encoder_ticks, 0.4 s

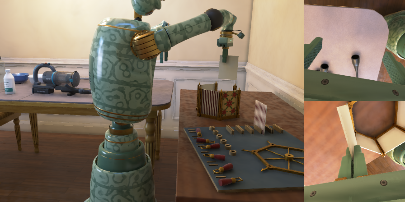R joints 121 1 -106 58 151 -109 134, 568 -2 279, 0 -1 -100, -72 -70 1, 1. L joints 21 86 8 130 149 -135 62, 341 393 241, 1 0 -100, -50 -87 0, 110. Torso joints 275. Base. Camera -174 -1359 435, 23 94 -25, 97 -24 1
3430,2058,843,2706,3766,813,3575,1,2282,3028,2141,3528,3749,512,2752,110,275,0,0,2048

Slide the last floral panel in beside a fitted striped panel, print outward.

3427,2036,834,2698,3761,834,3620,0,2281,3026,2143,3527,3749,511,2753,110,275,0,0,2048
